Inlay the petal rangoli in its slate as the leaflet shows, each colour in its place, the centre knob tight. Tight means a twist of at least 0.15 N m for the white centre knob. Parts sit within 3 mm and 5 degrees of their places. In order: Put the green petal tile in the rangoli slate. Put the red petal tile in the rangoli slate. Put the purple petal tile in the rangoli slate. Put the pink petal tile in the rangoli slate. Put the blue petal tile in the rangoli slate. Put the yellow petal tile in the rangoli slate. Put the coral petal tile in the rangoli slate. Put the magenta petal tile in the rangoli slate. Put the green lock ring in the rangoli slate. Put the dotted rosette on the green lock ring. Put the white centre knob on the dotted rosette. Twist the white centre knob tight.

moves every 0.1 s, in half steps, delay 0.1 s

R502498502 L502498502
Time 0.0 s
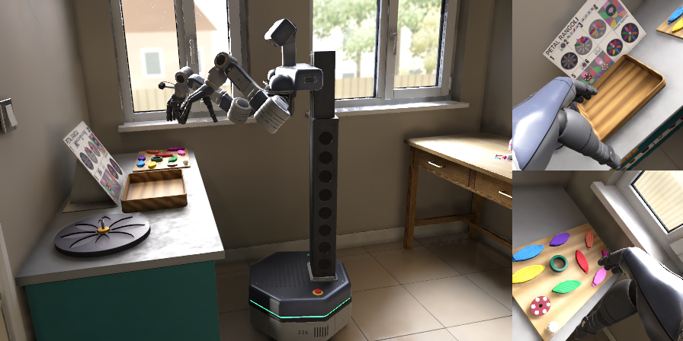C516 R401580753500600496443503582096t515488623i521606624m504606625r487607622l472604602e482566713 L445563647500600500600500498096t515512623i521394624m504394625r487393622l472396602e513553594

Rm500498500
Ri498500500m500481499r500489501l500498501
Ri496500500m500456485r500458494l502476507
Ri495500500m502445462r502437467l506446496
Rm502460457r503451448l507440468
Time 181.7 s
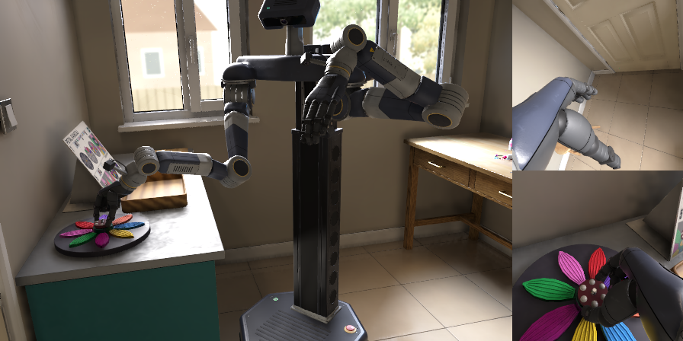C516 R378622550473590466422500562030t515514625i515574625m507544564r490542557l478541552e479599588 L535550496500600500562500578096t515512623i521394624m504394625r487393622l472396602e619539518

hold
Rt501506499i501494499
Rt500502500i500498500
Rt500499500i500501500
R500500502t500498500i500502500
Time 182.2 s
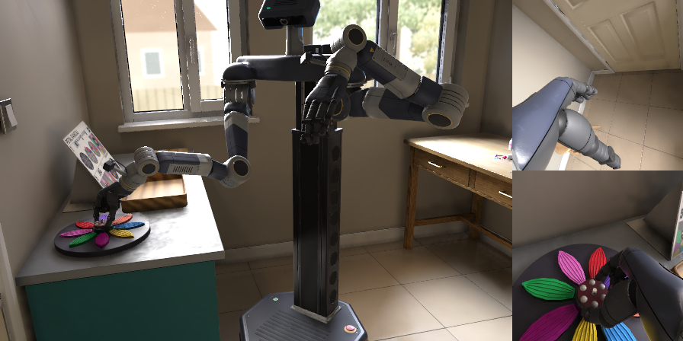C516 R378622550473590466422500562032t515513625i514575626m507544564r489542557l478541552e479599588 L535550496500600500562500578096t515512623i521394624m504394625r487393622l472396602e619539518

Rt500497500i500504500
Rt500496500i500504500
Ri500507500m500499504r500498503l500499503
Rt500499500m500499507r501497504
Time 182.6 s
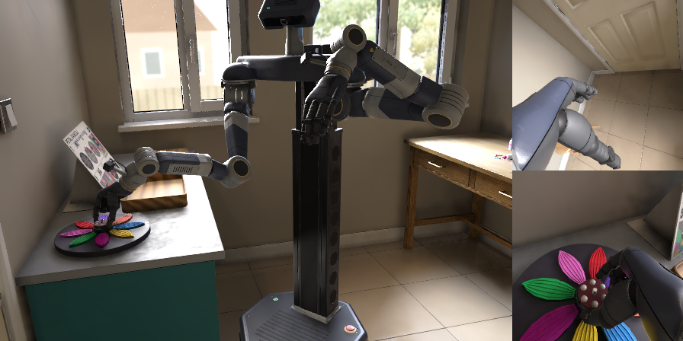C516 R378622550473590466422500562038t515509625i514580625m507544565r490541558l478541553e479599588 L535550496500600500562500578096t515512623i521394624m504394625r487393622l472396602e619539518

R501498504m500499507r500499506
R501486504t500501500m500500505r500500504l500500502
R501472504m500500503r500501503
R502450516502504498500r500500502l500500502e499482480
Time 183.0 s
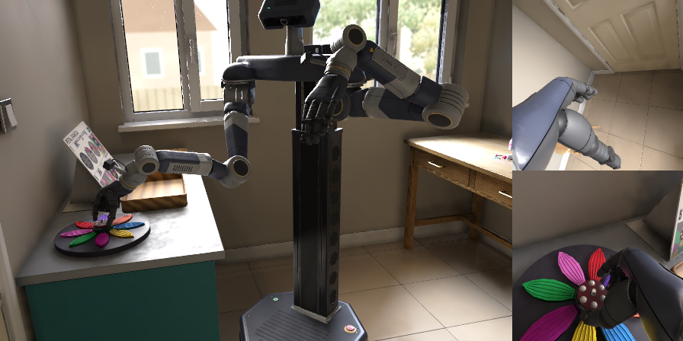C516 R378620550473590466422500562038t515510625i514584625m506543573r490540564l478540556e479598587 L535550496500600500562500578096t515512623i521394624m504394625r487393622l472396602e619539518

R504436532502508498500r500500502e501480478
R509442551502512498500l500500502e502488488
R512456563504514498500m500500501e503496496
R509474555502512498500l501500501
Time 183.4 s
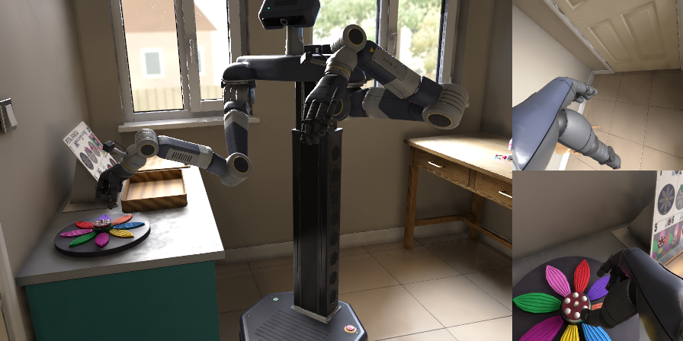C516 R380608560472591470427500569038t515510625i514584625m506543574r490540566l478540558e480595584 L536550496500600500562500578096t515512623i521394624m504394625r487393622l472396602e619539518

R505488538502508498500
R503496520l501499501
hold
hold
